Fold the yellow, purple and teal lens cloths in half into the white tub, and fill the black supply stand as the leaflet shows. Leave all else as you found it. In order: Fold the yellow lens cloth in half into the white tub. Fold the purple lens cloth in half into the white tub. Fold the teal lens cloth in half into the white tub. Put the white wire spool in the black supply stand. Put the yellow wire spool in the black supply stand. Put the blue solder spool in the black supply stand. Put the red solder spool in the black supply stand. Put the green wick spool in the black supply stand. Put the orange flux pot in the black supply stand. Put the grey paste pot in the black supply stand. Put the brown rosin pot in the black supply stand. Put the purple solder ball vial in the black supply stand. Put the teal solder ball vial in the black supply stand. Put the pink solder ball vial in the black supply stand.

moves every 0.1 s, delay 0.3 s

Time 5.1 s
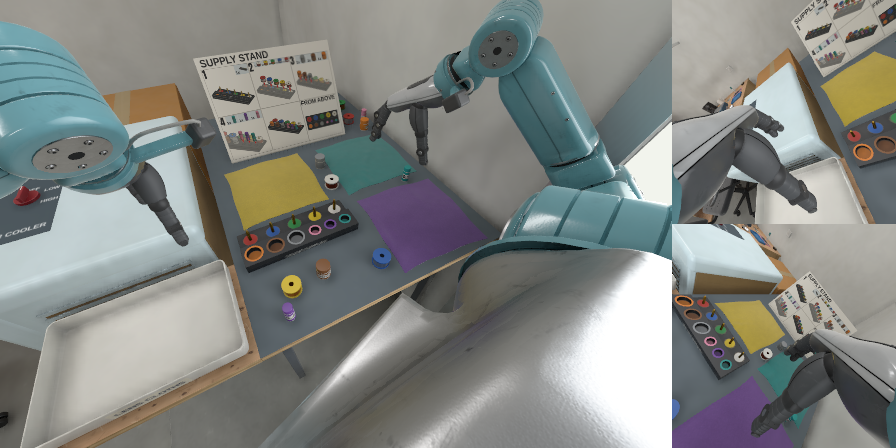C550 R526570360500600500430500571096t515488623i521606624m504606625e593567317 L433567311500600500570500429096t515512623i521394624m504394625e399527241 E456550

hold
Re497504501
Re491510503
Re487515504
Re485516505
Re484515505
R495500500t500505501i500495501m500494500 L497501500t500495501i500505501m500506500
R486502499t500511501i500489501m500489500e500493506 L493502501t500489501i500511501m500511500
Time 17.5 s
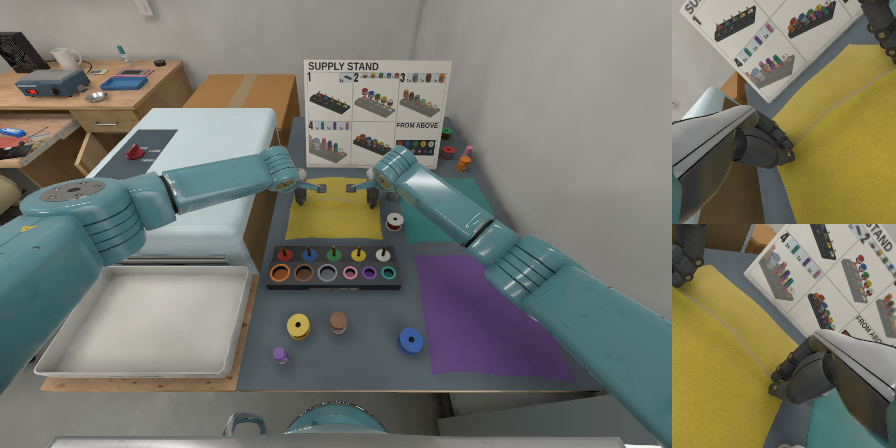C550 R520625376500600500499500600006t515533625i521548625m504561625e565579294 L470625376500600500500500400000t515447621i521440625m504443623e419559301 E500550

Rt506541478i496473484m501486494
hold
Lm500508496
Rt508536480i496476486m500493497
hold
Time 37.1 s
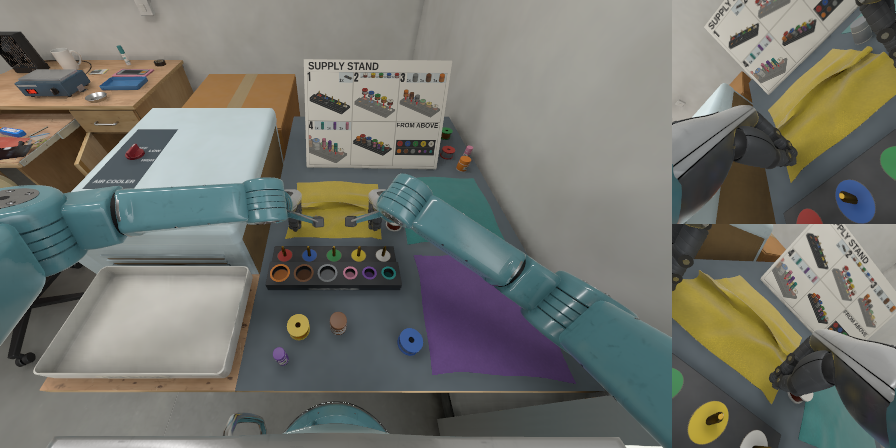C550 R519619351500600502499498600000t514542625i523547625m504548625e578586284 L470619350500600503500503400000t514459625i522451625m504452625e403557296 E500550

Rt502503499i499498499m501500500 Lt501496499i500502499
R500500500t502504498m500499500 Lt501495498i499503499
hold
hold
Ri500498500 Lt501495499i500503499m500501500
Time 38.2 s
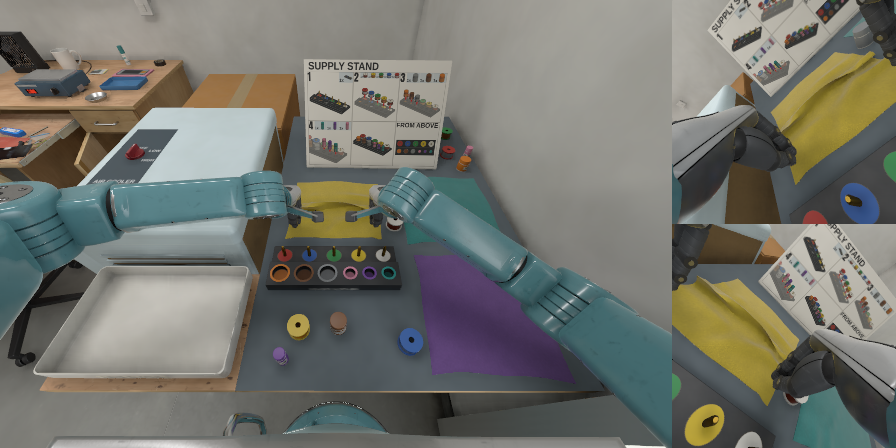C550 R519617351500600502499498600000t513542624i521550626m504549625e578586284 L470617351500600503500503400000t514458625i521449626m504450625e403556296 E500550

Ri501502500m500501500 Li500501499m500499500
Lm500499500
Lt501495498i499503499m500501500
Rt501504498m500499500
hold
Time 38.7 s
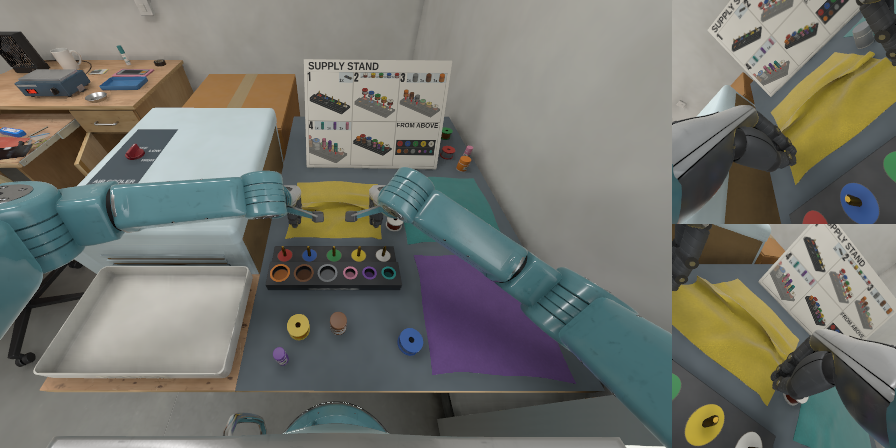C550 R519617351500600502499498600000t513541624i522548625m504550625e578586284 L470617351500600503500503400000t514458624i521449626m504450625e403556296 E500550

Li500503499
hold
hold
Rt501503499
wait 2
Lt500496498
Li500502499
Ri501503501
Rt501501499i501506501m500502500 Lt501498499i499500500m500499500
R500502501t500492500i502516503m500510501 L501502500t500507501i501491502m500490501
R500504501t500481501i503523502m500516501 L501504501499500500500t500518501i500481501m500484501
R500506501499500500500t500478500i502525500m500518500 L500505502t500522500i500479500m500482500
R501506502t501484500i499517499m500516500 L500506502499500500500i499484499m500485500
R501506502t501492500i498509498 L499507502m500490500
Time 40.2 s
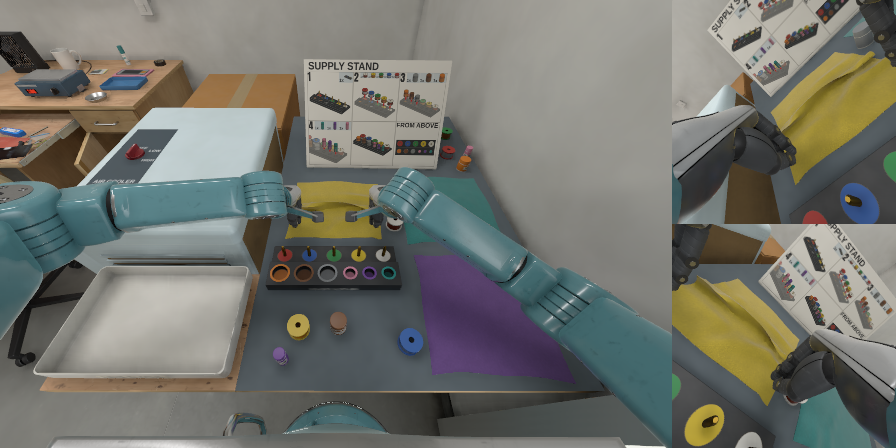C550 R519617351500600502499498600002t513538623i523554627m504554625e578586284 L470617351500600503500503400001t514461624i522445626m504446625e404557296 E500550

R500507501i498502499 L499507501
R500507501t501500501 L500506501t501500501i500500499
R500507501499500500500 L500506500i500501500
R500506500 L500507500
R500506500 L500507500
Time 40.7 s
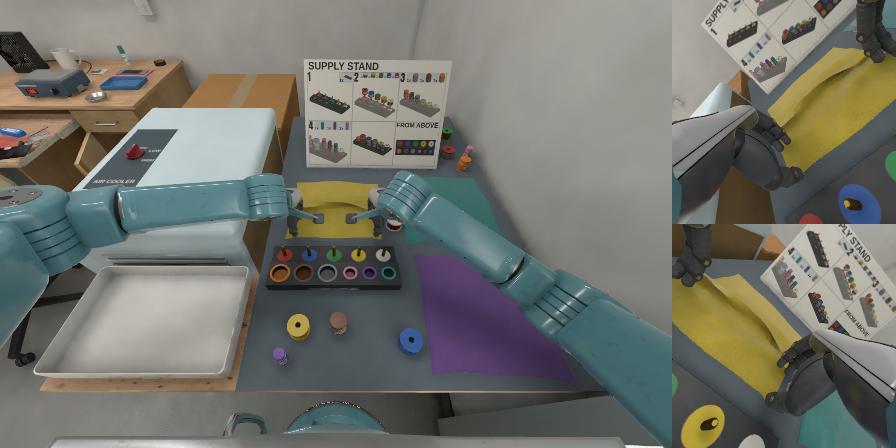C550 R519621352500600501499499600041t514518624i522575626m504573625e578587284 L470621352500600501500501400039t514481624i521426626m504427626e404558296 E500550

R500506500t501501500i499499500 L500506500
R500506500 L500506500
R500506500 L500506500
R500505500 L500504500
R500504500 L500504500499500500500
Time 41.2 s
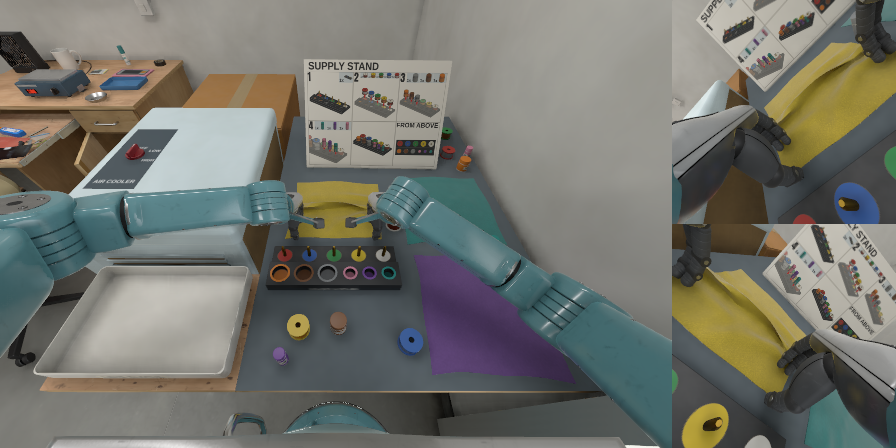C550 R519624352500600501499499600040t515519624i522574626m504573625e577588283 L470624352500600501500501400038t515480625i521427626m504427626e405560296 E500550

L500505500t500500499
Rt500501500m501501500
hold
Li500499500m500499500
hold
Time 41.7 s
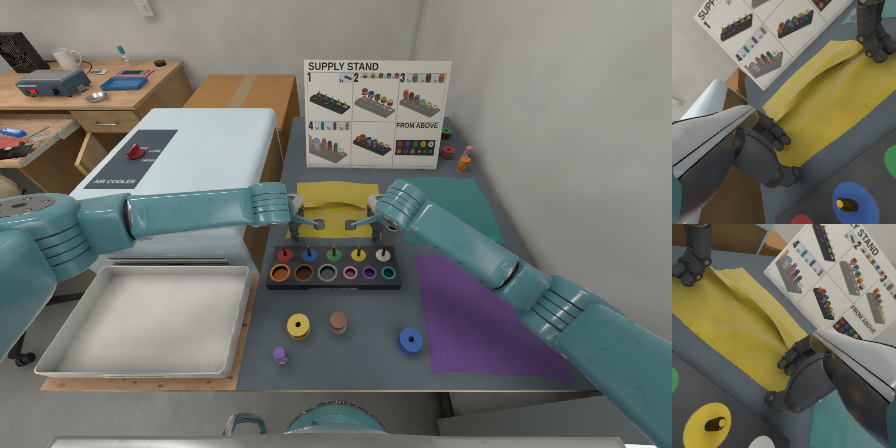C550 R519625352500600501500499600039t515519624i521574626m504573625e577588283 L470625352500600501500501400038t515480625i521427626m504427625e405561296 E500550

Rt500505500i500494500m500496501 Lt500495500i500506500m500505500
Rt500511500i500489500m500490501 Lt500490500i500511500m500511500
Rt500504500i500496500m500497500 Lt500488500i500508500
Rt501510498i500494498m500496499 Lt500494500i500502499m500505500
Rt502519494i499488496m500491497 Lt500497500m500503500
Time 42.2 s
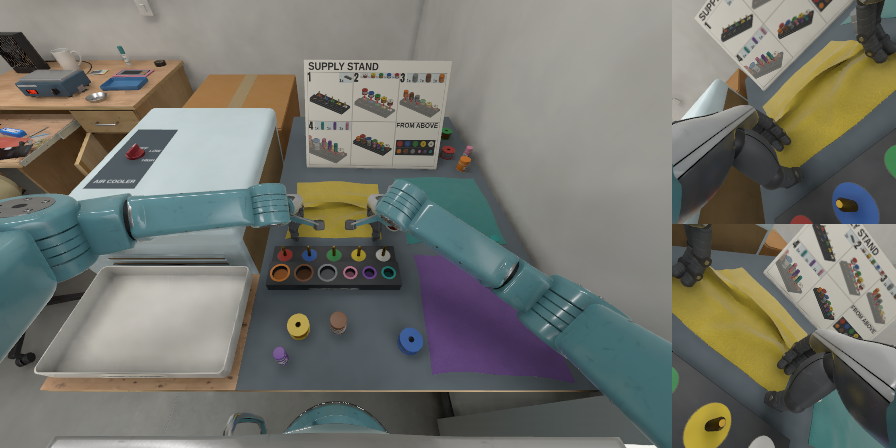C550 R519625352500600501500499600033t515523625i521570626m504572626e577588283 L470625352500600502500502400032t515477624i521429626m504430625e405561296 E500550

Rt503526491i499483494m500488496 Li500507499m500501500
Rm500489497 Lt501490497i499514497m500505498
Rt501511496i500493498m500493498 Lt502481493i499519495m500508497
Ri500492498 Lt502478492i499520494m500509497
Rt501511496m500496500 Lt502485494
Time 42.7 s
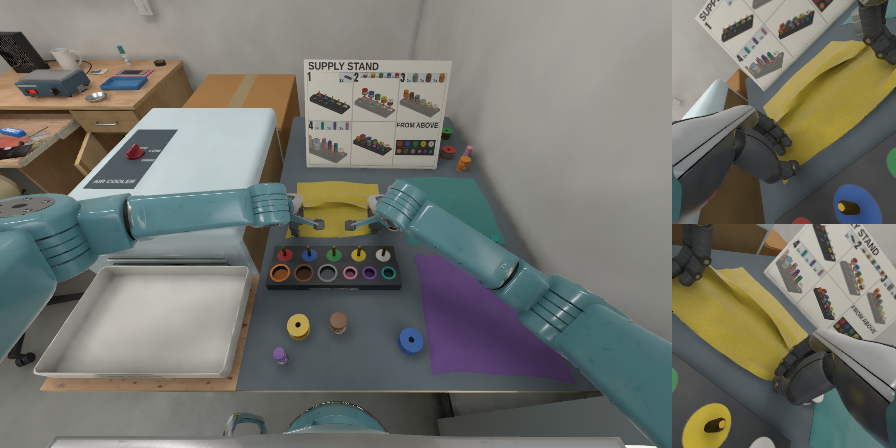C550 R519626352500600501499499600002t517542620i520556622m504562623e577588282 L470625352500600502500502400019t515468624i521433626m504437625e405560296 E500550

Rt501510496i500491497m500496500 Lt501493498i500508498m500503500
Rt500508498i500492498 Lt500496499i500507499m500500501
Rt500504499i500494499m500499500 Lt500500501i500504499m500499501
Rt499500501i500497500m500500501 Lt499501501i500503500m500499501
Rt499498501i500498500 Lt499503501i500502500m500499501
Rt499503499i500495498m500498500 Lt500498500i500505499m500501501
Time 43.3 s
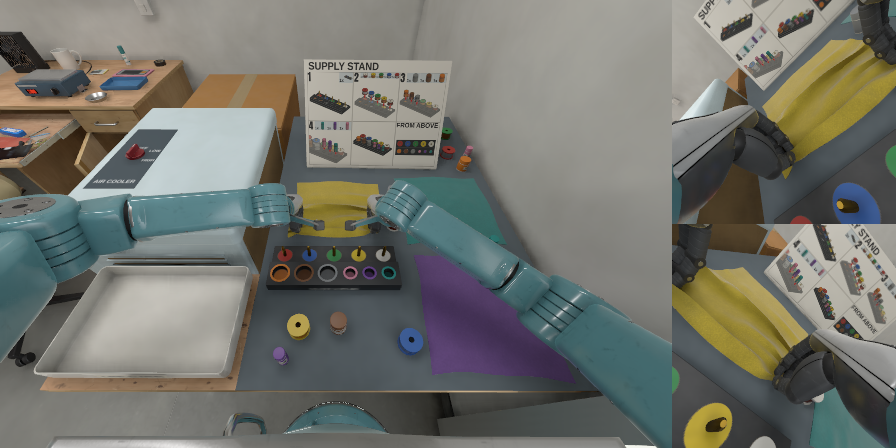C550 R519625352500600501499499600001t516541622i521556624m504559624e577588283 L470625352500600501500501400000t516459622i521444624m504445624e405561296 E500550

Rt501512495i499490496m500495498 Lt501489496i499510497m500504499
Rt502517493i499487495m500494498 Lt502483493i499513495m501506498
Lt502483492i499514494m501506497
Lt502483492
Rt501517493i499486495m501495499 Li500515494m500505498
Ri499486494
Rt501518492i499485494m500495498 Lt502483492i499515494
Ri498485494m500494498 Lt501482492
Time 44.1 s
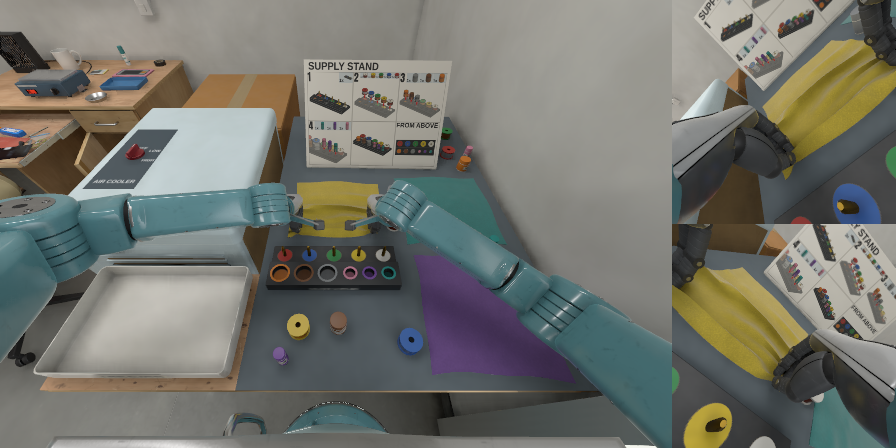C550 R519625352500600501499499600000t517543622i521556624m504556623e577588283 L470625352500600501500501400000t516457622i520445624m505448623e405561296 E500550

Lm500504498
Rt502518492
Ri499485494 Li499516493
Rt503519492 L500503499
R501501500e503498501 L500501499m500504498
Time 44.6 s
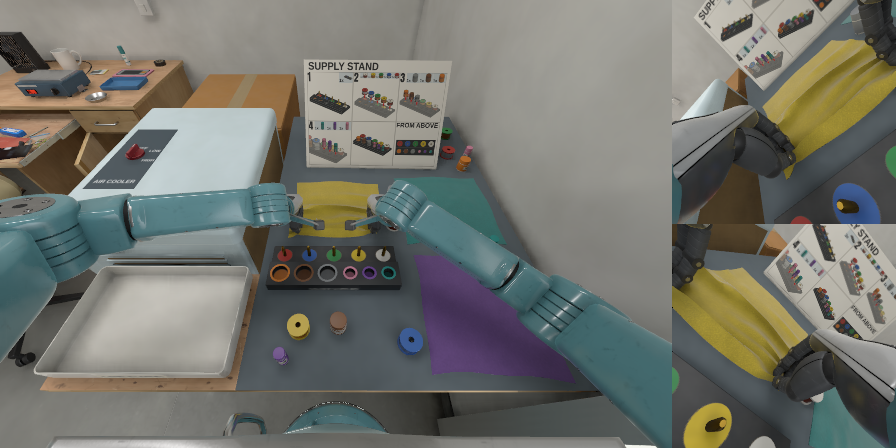C550 R519625352500600501499499600000t515543622i521555625m504554624e577588283 L470625352500600501500501400000t516457622i521445625m504449623e405561296 E500550

R501498500i499484493m500494497e503497502 L500498499
R501496500e502497502 L501495500
R500493501 L500493501t501482492
R500491501t502518492 L500492501e499493502
R500491501 L499492501e499492502
R500492501 L500491501m501505498
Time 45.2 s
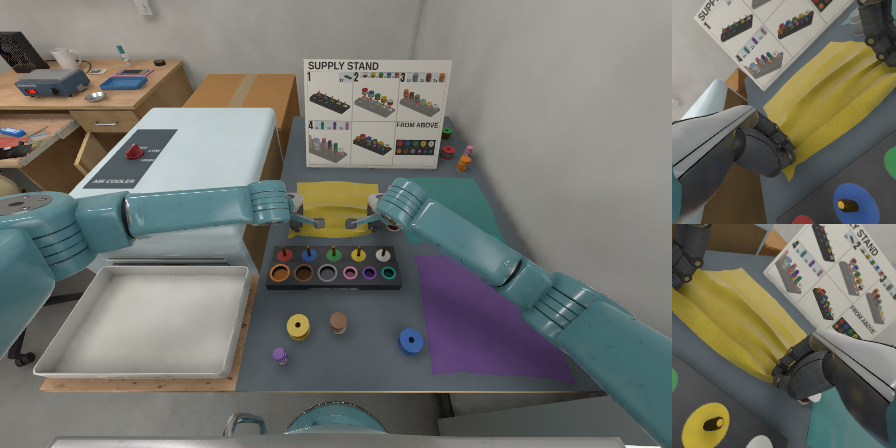C550 R519623352500600501499499600000t516545622i524554625m504554624e578587284 L470623352500600500500500400000t516457622i521445625m504449623e405560296 E500550

R500492501i496484493m501494498 L500492501
R500492501 L500492501i498517493
R500493501 L500493501t502482492
Rm501494497
Rt502518491
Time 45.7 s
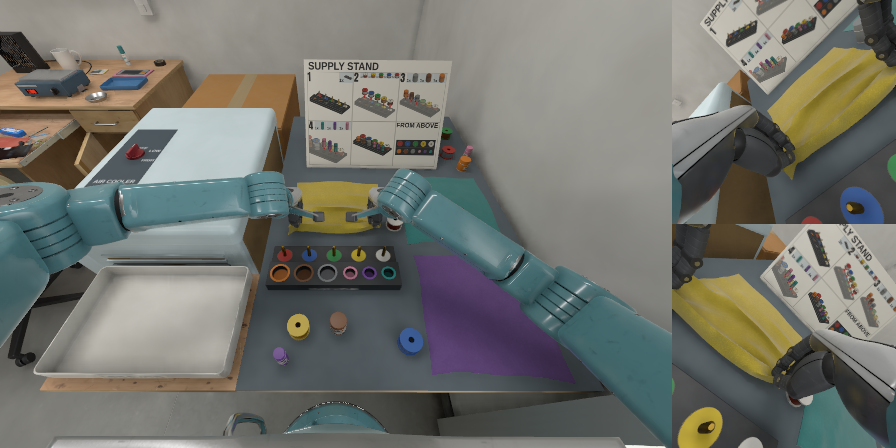C550 R519619352500600501499499600000t516546622i523554625m504554624e578585285 L470619352500600501500501400000t516456622i521444625m505449624e404557297 E500550

Li501518492
Rm500494497 Lm500506497
hold
hold
Lt500481491
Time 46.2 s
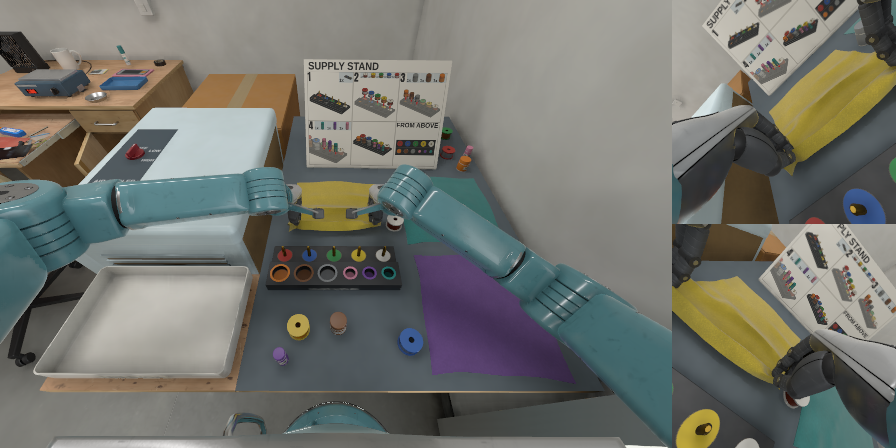C550 R519618353500600501499499600000t516546622i523554625m504553624e578585285 L470618352500600501500501400000t518456622i523445626m504450623e404556297 E500550

R500498500 L500498500
R500492502 L500492502
R500485504 L500485503
R500477505501500500500 L500477505501500500500
R500471505 L500472505
R500469504 L500469505501500500500
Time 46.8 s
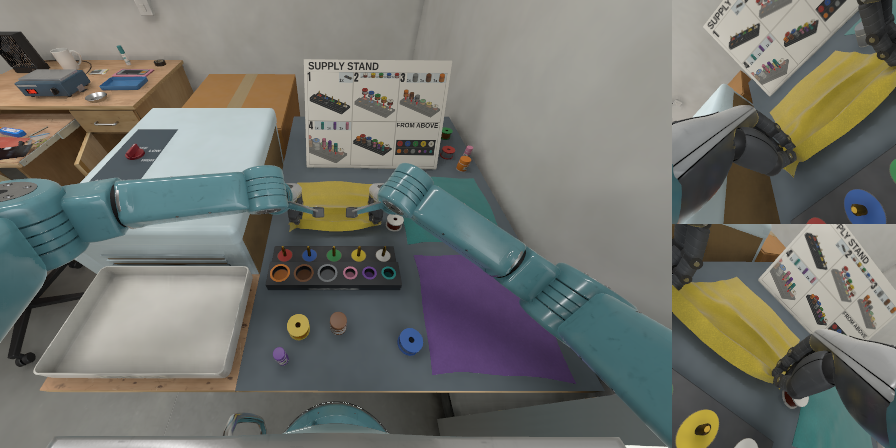C550 R519615353500600501499499600000t516546622i523554625m504553624e577584286 L470615353500600501500501400000t518456622i523445626m504451623e404555297 E500550

R500469504501500500500 L500469504e499482503
R500470503 L500469503e499481503
R500469503 L500469502501500500500e499483502
R499469501501500500500 L500469501
R499469500 L500469500501500500500
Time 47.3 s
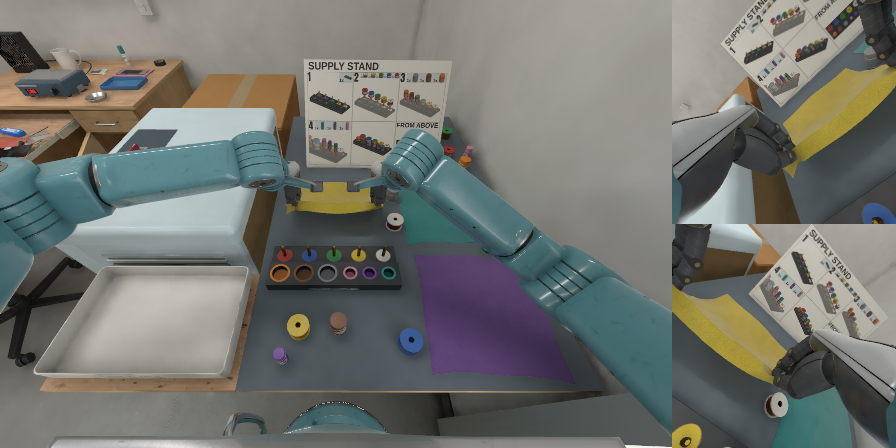C550 R519600356500600502499498600000t516546622i523554625m504553624e576578291 L470600355500600502500502400000t518456622i523445626m504451623e403547298 E500550

R500470499501500500500 L500470499
R501469499 L500469499501500500500
R501469498501500500500e499483509 L500469498
R500469497e499482509 L501469497501500500500
R500469497501500500500 L500469497
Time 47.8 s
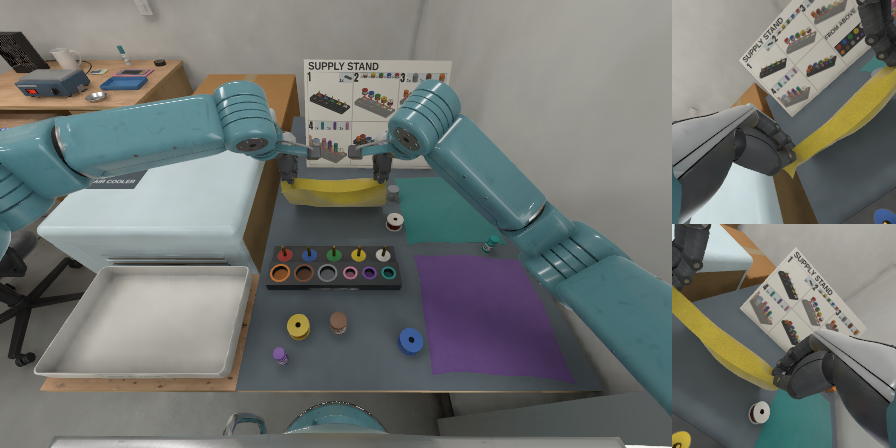C550 R519584356500600504499496600000t516546622i523554625m504553624e574570296 L470584356500600504500504400000t518456622i523445626m504451623e403539299 E500550

R499470496501500500500 L500469497501500501500
R499470495501500500500 L500470495501500501500e500482499
R500470494502500500500e502478507 L500470494502500500500e499482498
R501470492e509471506 L500471492502500500500e498484497
R501472487502500500500e512469505 L500473487502500500500
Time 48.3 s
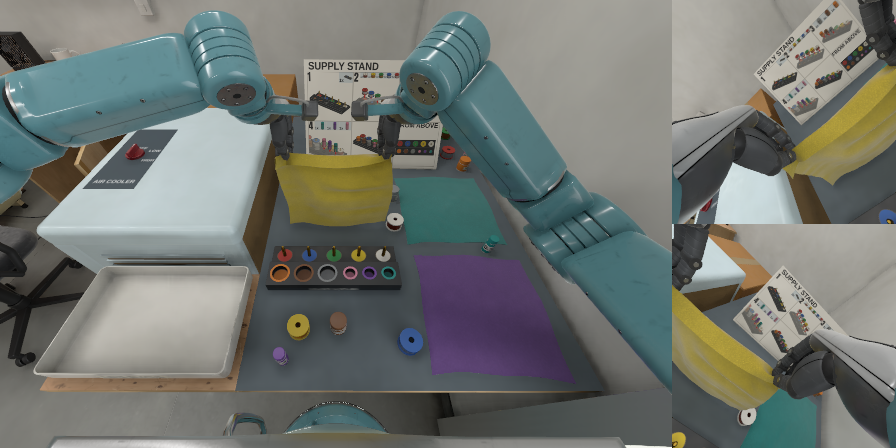C550 R519567354500600506499494600000t516546622i523554625m504553624e573562300 L470567354500600506500506400000t518456622i523445626m504451623e403531299 E500550

R500477481503500500500e514472502 L500477481502500500500
R500482476e515475500 L500482476502500500500
R500486473502500500500e515476498 L500486473502500500500
R500491471e514477497 L500491471
R500495470e512479497 L500494470
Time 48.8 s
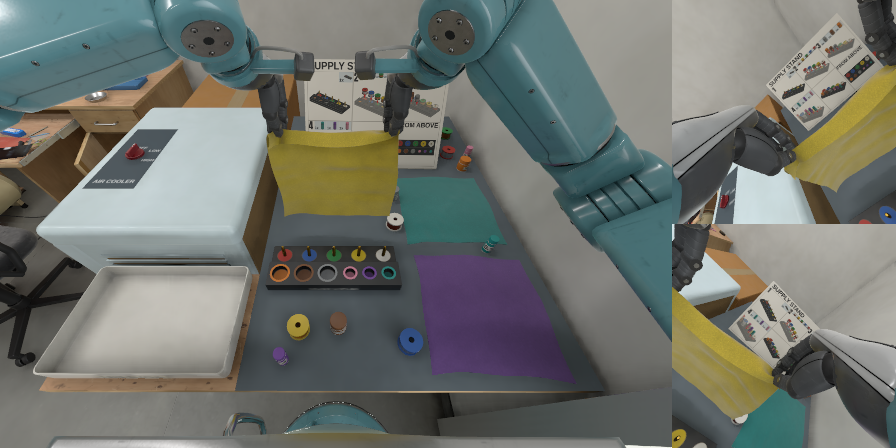C550 R519552346500599511499489599000t516546622i523554625m504553624e579547302 L470552346500599511500511401000t518456622i523445626m504451623e401523297 E500550

R500497471e510480497 L500497470500500500500
R500498475e509479496 L500499475
R500499480e507481496 L500499480
R500500485e505487497 L500500485
R500500490e502494499 L500500491
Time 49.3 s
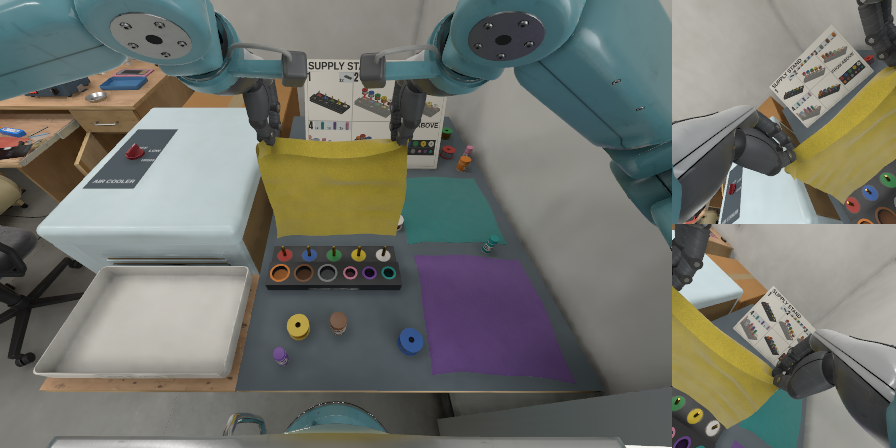C550 R519549332500599512499488599000t516546622i523554625m504553624e586535301 L470549332500599512500512401000t518456622i523445626m504451623e398521295 E500550

Re500498500 L500500496
R500500499
hold
hold
hold
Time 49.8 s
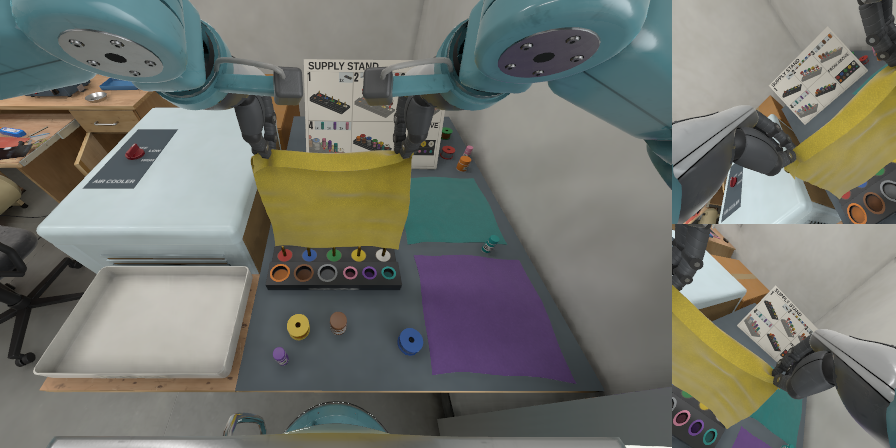C550 R519549326500599512499488599000t516546622i523554625m504553624e587532300 L470549326500599512500512401000t518456622i523445626m504451623e398520294 E500550

hold
hold
hold
hold
hold
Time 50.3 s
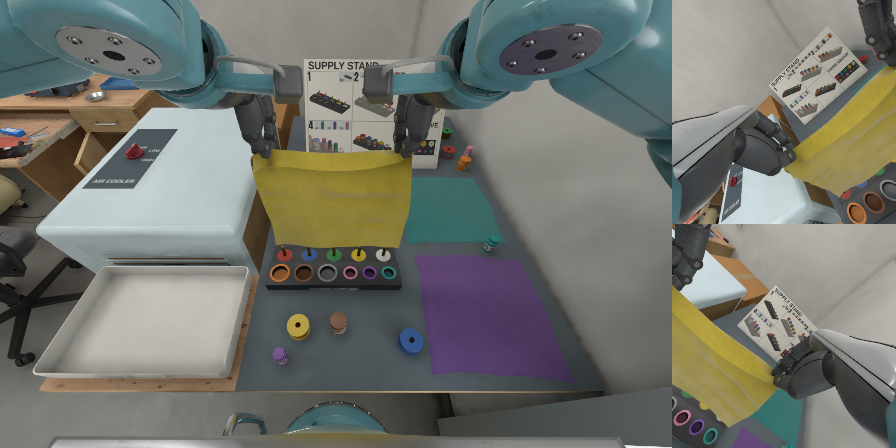C550 R519549326500599512499488599000t516546622i523554625m504553624e587532300 L470549326500599512500512401000t518456622i523445626m504451623e398520294 E500550

hold
hold
B499502500
B496508500
B491516500
B486526500
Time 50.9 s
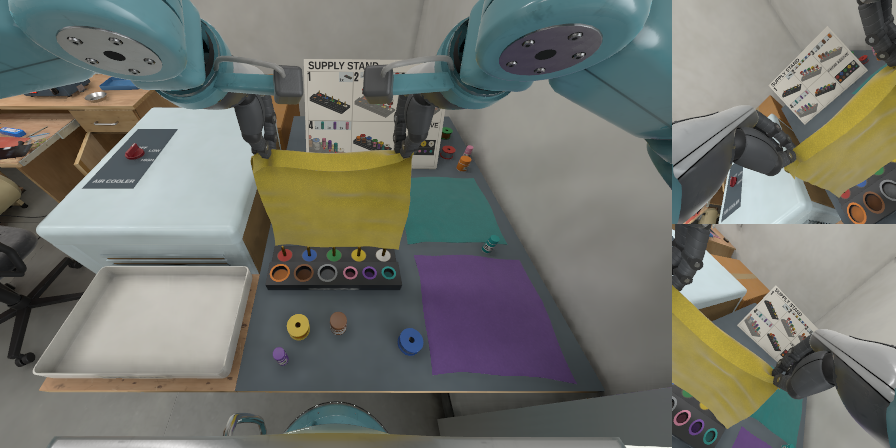C550 R519549326500599512499488599000t516546622i523554625m504553624e587532300 L470549326500599512500512401000t518456622i523445626m504451623e398520294 E500550

B482534500
B478541500
B475547500
B472552500
B471555500
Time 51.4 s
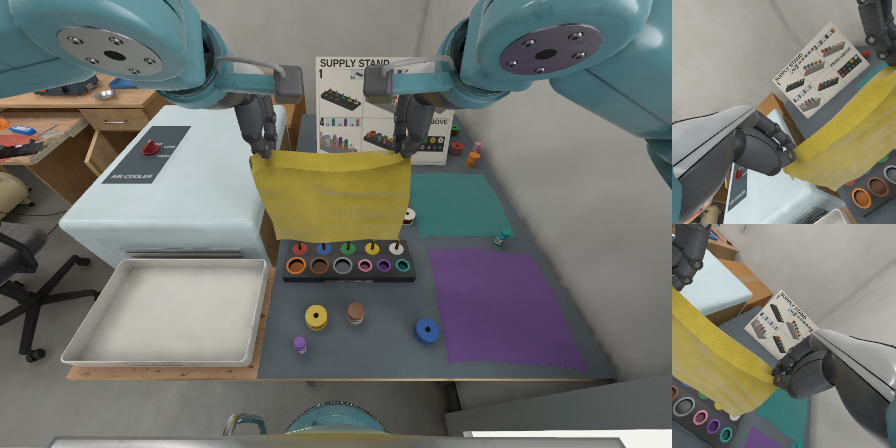C550 R519549326500599512499488599000t516546622i523554625m504553624e587532300 L470549326500599512500512401000t518456622i523445626m504451623e398520294 E500550

B470557500
B469558500
B469558500
B470556501
B472552501
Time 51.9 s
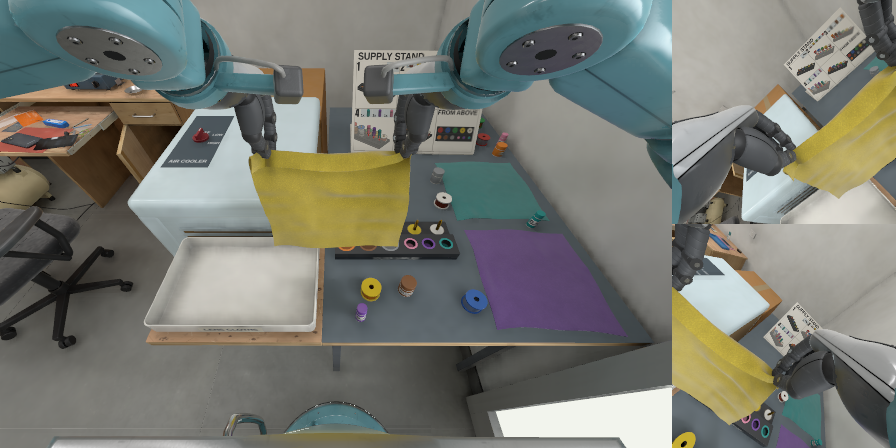C550 R519549326500599512499488599000t516546622i523554625m504553624e587532300 L470549326500599512500512401000t518456622i523445626m504451623e398520294 E500550

B475547500
B478541500
B482534500
B486526500
B491518500
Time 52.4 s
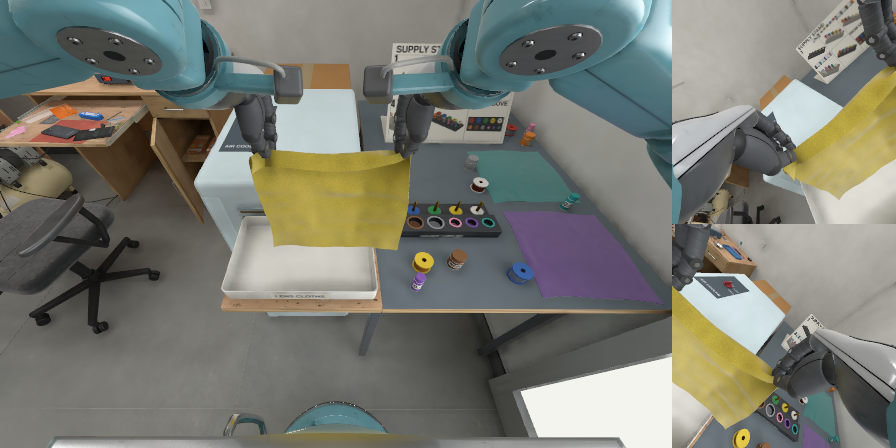C550 R519549326500599512499488599000t516546622i523554625m504553624e587532300 L470549326500599512500512401000t518456622i523445626m504451623e399520295 E500550

B496509500
hold
hold
hold
hold
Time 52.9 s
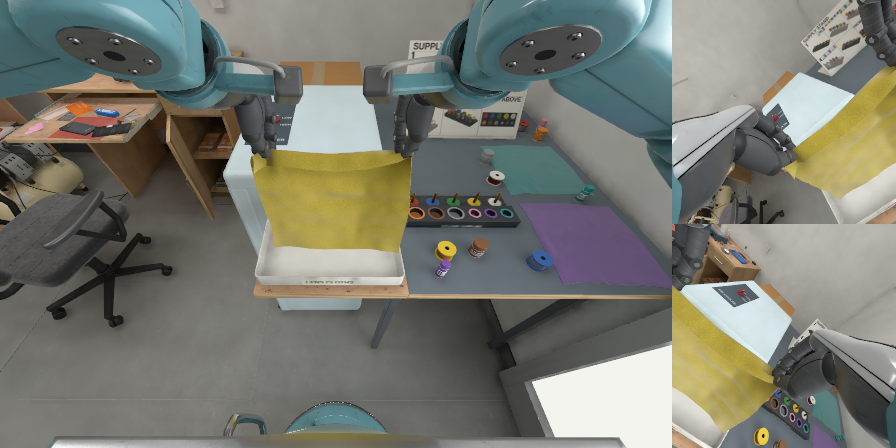C550 R520549326500599512499488599000t516546622i523554625m504553624e588532300 L470549326500599512500512401000t518456622i523445626m504451623e399520295 E500550

hold
hold
hold
hold
hold
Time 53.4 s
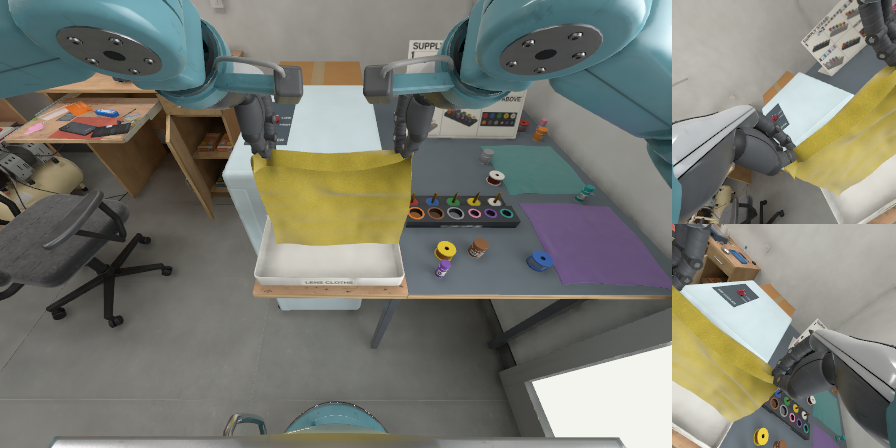C550 R519549326500599512499488599000t516546622i523554625m504553624e587532300 L470549326500599512500512401000t518456622i523445626m504451623e398520294 E500550

hold
hold
hold
hold
hold
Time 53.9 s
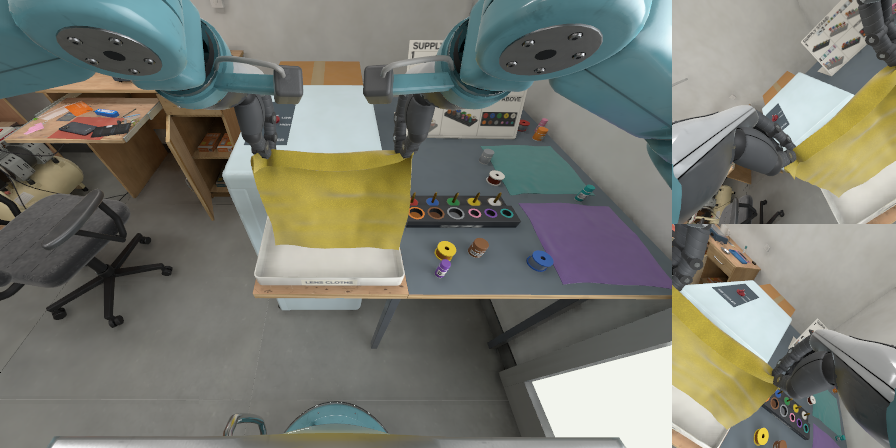C550 R519549326500599512499488599000t516546622i523554625m504553624e587532300 L470549326500599512500512401000t518456622i523445626m504451623e398520294 E500550

hold
hold
hold
hold
hold
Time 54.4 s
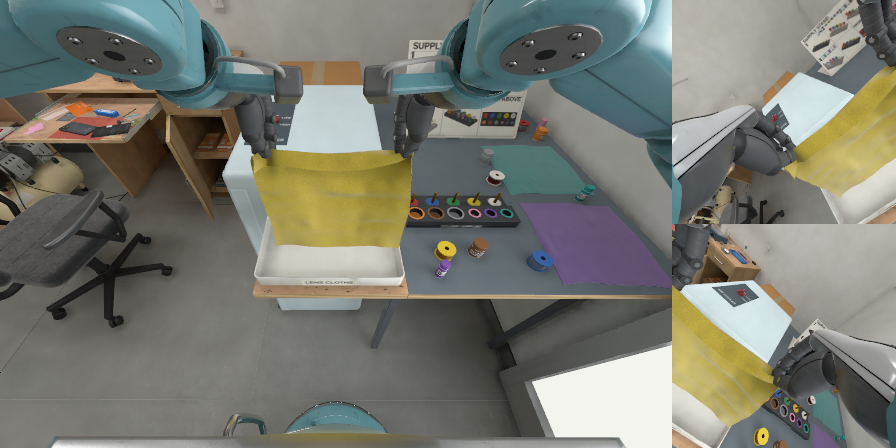C550 R519549326500599512499488599000t516546622i523554625m504553624e587532300 L470549326500599512500512401000t518456622i523445626m504451623e398520294 E500550

hold
R499504499 L499505499
R498510498e502499499 L498510498
R497516498e503497498 L497515498
R497519498e505495497 L496519498
R496521498499500500500e505494497 L496521498499500500500
R497521499e502497498 L497521499
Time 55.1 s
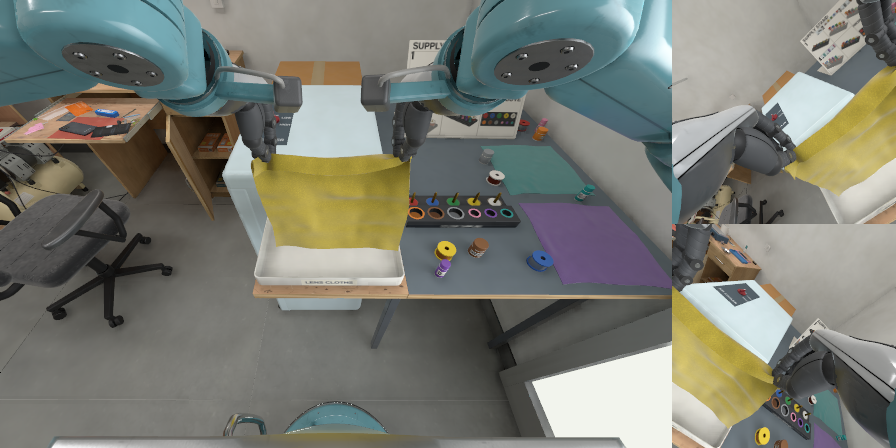C550 R519553325500599512499488599000t516546622i523554625m504553624e588531299 L470553325500599512500512401000t518456622i523445626m504451623e397522294 E500550

R498521500499501500500e503499499 L498521500499500500500
R499522500e504502499 L499522500
R500521502498500501500 L499522501498500500500
R500521503 L500521503
R500520506498500500500 L500520507498500500500
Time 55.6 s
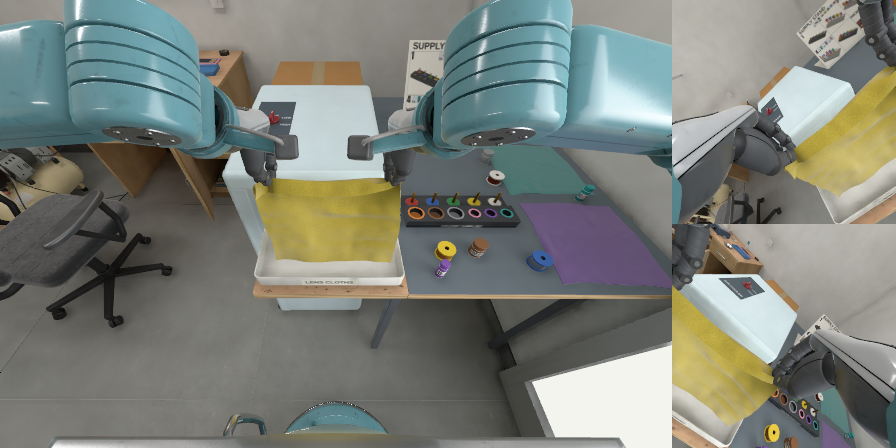C550 R517564325500599510500490599000t516546622i523554625m504553624e590530298 L468564325500599510500510401000t518456622i523445626m504451623e395528294 E500550

R500519510 L500519510498500500500
R500516513499500500500 L500517513
R500515515498500500500 L500515515499500500500
R500514517 L500513516499500500500
R500515516 L500514517499500500500
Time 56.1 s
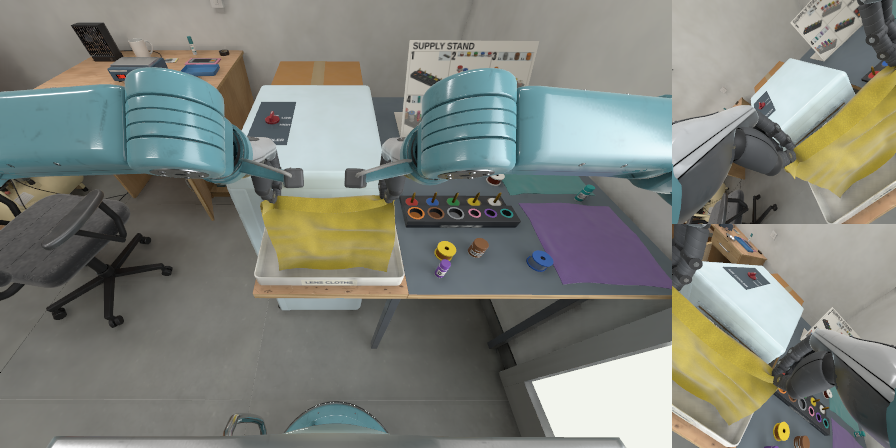C550 R517575329500600507500493600000t516546622i523554625m504553624e590537298 L468575329500600507500507400000t518456622i523445626m504451623e395534294 E500550

R500514516499500500500 L500515516499500500500
R500515516 L500515516499500500500
R500515516 L500514516
R500514516500500501500 L500514516e504504502
R500514515499500501500 L500515515499500500500
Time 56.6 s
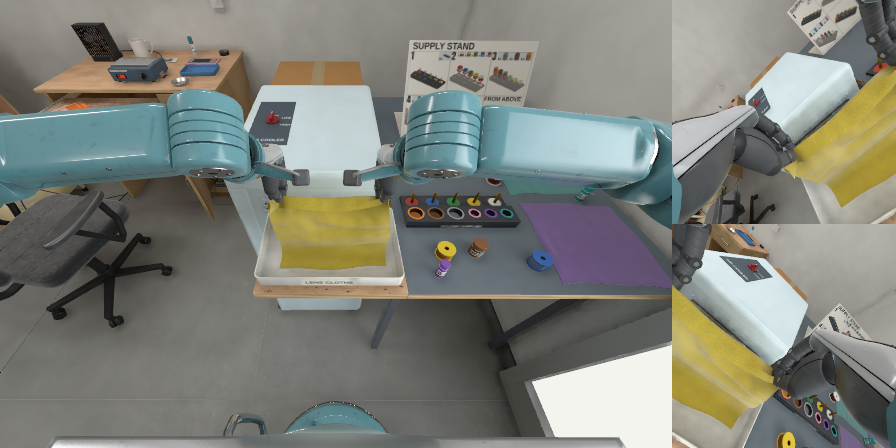C550 R517583338500600504500496600000t516546622i523554625m504553624e590541299 L468583337500600504500504400000t518456622i523445626m504451623e396539295 E500550

R501515515 L500515515
R500515516499500500500 L500515516
R500515516 L500515516499500500500
R500515516 L500515516
R500515516500500500500 L500515515
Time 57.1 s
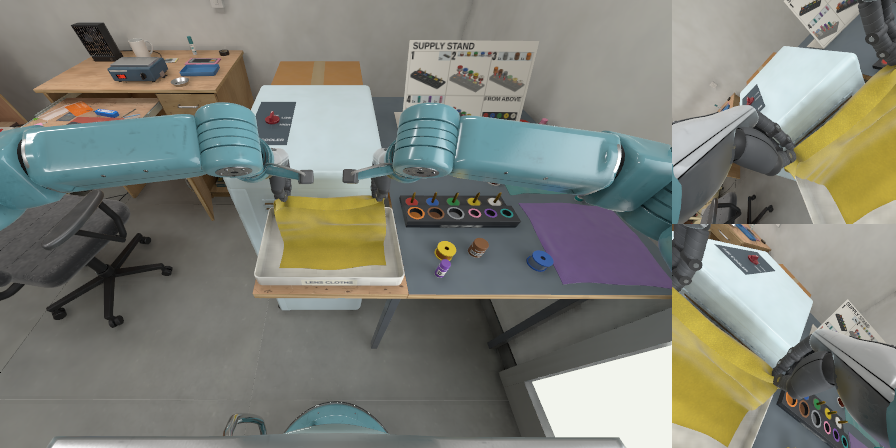C550 R517590346500600503500497600000t516546622i523554625m504553624e588545299 L468590346499600503500503400000t518456622i523445626m504451623e398542296 E500550

R500515515499500500500 L500514515499500499500
R501514515499500500500 L500514515
R500513513 L500512514
R500511511499500500500 L500511511500500500500
R500508508 L500508508
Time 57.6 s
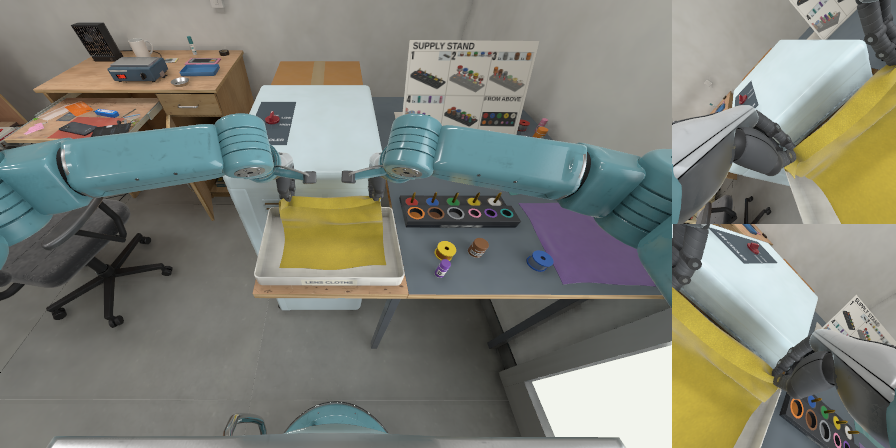C550 R517598354500600501500499600000t516546622i523554625m504553624e585549300 L468598354500600501500501400000t518456622i523445626m504451623e401546297 E500550

R500505505 L500505505
R500502503 L500503503500500500500
hold
R500500500
hold
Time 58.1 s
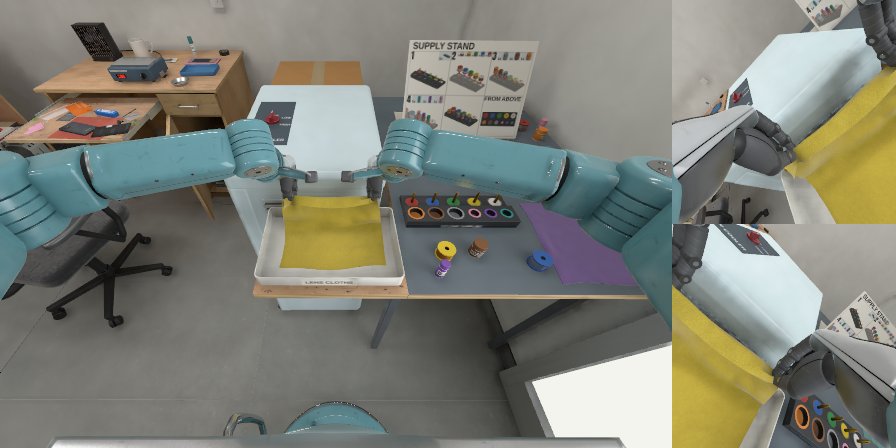C550 R517602358500600500500500600000t516546622i523554625m504553624e583551300 L468602358500600500500500400000t518456622i523445626m504451623e403548298 E500550

hold
hold
hold
R501500500
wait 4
R500500496 L500500496e499496500
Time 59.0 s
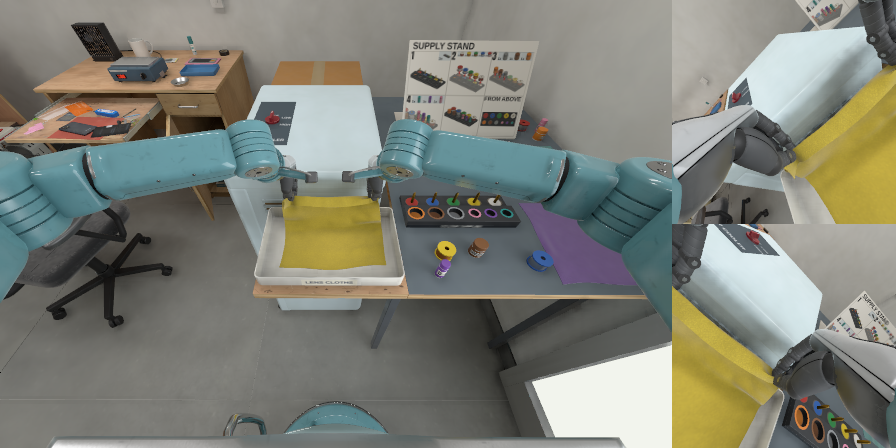C550 R518602358500600500500500600000t516546622i523554625m504553624e583551300 L468602358500600500500500400000t518456622i523445626m504451623e403548298 E500550

R500500492 L501500492499500500500
R501501487499500500500 L501500488
R502502484498500500500 L501502485499500500500
R501503483 L501503483498500500500
R501504483499500500500 L501504483
R501505484498500500500 L501505484498500500500
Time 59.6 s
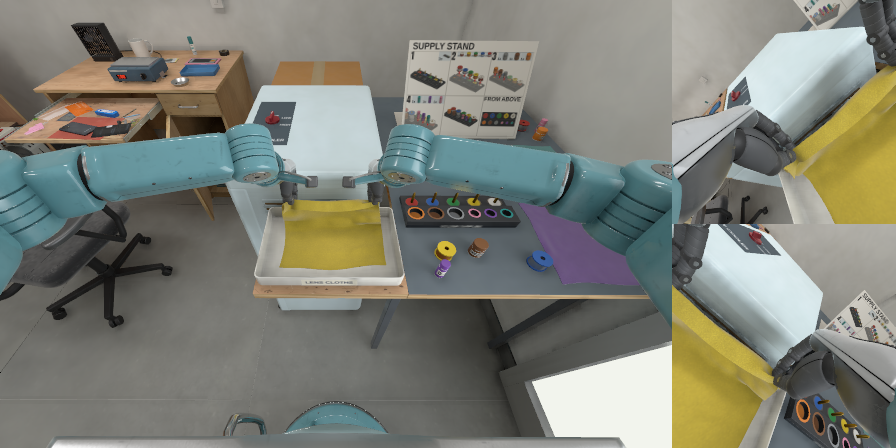C550 R518603352500600499500501600000t516546622i523554625m504553624e586551299 L469603352500600499500499400000t518456622i523445626m504451623e402548297 E500550

R502507485 L501507485
R501508485498500500500 L501508486498500500500
R501509485498500500500 L501509486
R501510486 L501510486499500501500
R501511487498500500500e503503498 L501511486498500501500
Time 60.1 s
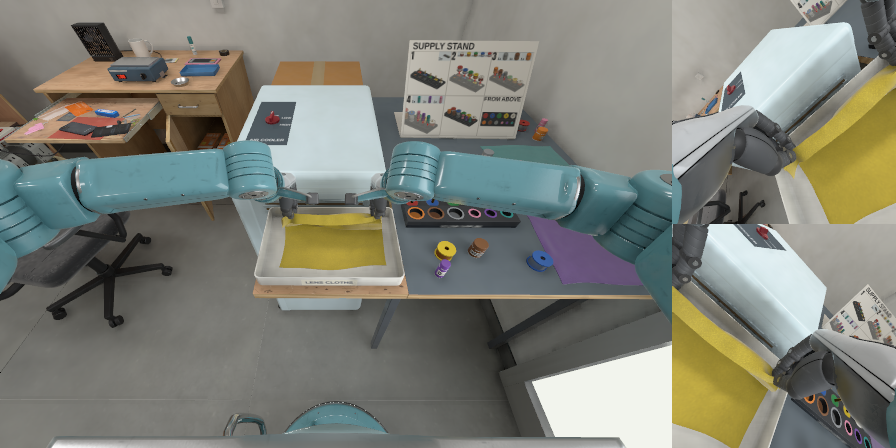C550 R518606344500600496500504600000t516546622i523554625m504553624e588554297 L469606345500600496500496400000t518456622i523445626m504451623e400550296 E500550

R501512487e503502498 L502512487498500500500
R501512488498500500500 L501512488
R501512488 L501512488498500500500e499503499
R501513489499500500500 L500513488
R501514489498500500500 L500513490498500500500
